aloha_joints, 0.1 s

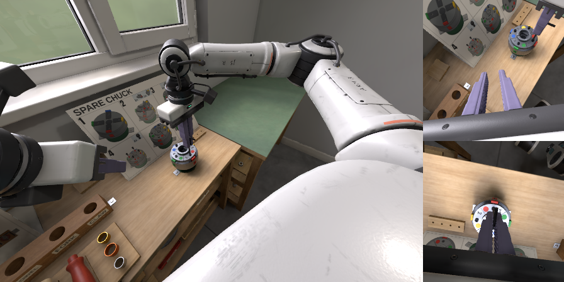R joints 100 40 -93 102 -82 91 -139, 460 -168 157, 2 1 -100, -36 93 0, 5. L joints 85 30 -62 131 -108 99 64, 407 35 242, 47 -27 -84, -50 -87 0, 23. Torso joints 314. Base. Camera 137 -46 505, 58 -40 -71, -56 -83 0
[1.481, 0.518, -1.086, 2.288, -1.889, 1.734, 1.118, 0.18, 1.748, 0.699, -1.618, 1.781, -1.439, 1.591, -2.424, 0.04, 0.314, 0.000, 0.000, 0.000]

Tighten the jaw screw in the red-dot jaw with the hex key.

[1.482, 0.519, -1.086, 2.287, -1.889, 1.734, 1.118, 0.18, 1.746, 0.699, -1.618, 1.779, -1.439, 1.591, -2.424, 0.00, 0.314, 0.000, 0.000, 0.000]
